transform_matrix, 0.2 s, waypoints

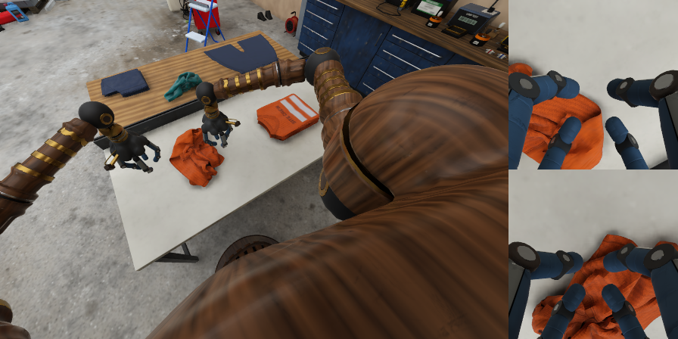R 668 -208 131, 0 0 -100, 0 100 0, 38, tips 0 -29 177, 29 0 177, 0 28 177, -27 0 177. L 700 140 180, 0 0 -100, 0 100 0, 50, tips 0 35 179, 35 0 179, 0 -35 179, -35 0 179. Base. Head -34 60. Camera 94 -37 839, 40 -28 -87, -56 -83 0
right matrix: -1.000 -0.001 -0.004 0.668 -0.001 1.000 0.001 -0.208 0.004 0.001 -1.000 0.131; gripper: 0.038; thumb: 0.000 -0.029 0.177; index: 0.029 0.000 0.177; middle: 0.000 0.028 0.177; ring: -0.027 0.000 0.177
left matrix: -1.000 0.001 0.004 0.700 0.001 1.000 0.001 0.140 -0.004 0.001 -1.000 0.180; gripper: 0.050; thumb: 0.000 0.035 0.179; index: 0.035 0.000 0.179; middle: 0.000 -0.035 0.179; ring: -0.035 0.000 0.179
base: 0.000 0.000 0.000
head: -0.593 1.056

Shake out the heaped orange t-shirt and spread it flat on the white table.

right matrix: -1.000 -0.002 -0.003 0.656 -0.002 1.000 0.004 -0.181 0.003 0.004 -1.000 0.108; gripper: 0.040; thumb: 0.000 -0.031 0.178; index: 0.031 0.000 0.178; middle: 0.000 0.030 0.178; ring: -0.029 0.000 0.178
left matrix: -1.000 0.001 0.004 0.700 0.001 1.000 0.002 0.140 -0.004 0.002 -1.000 0.180
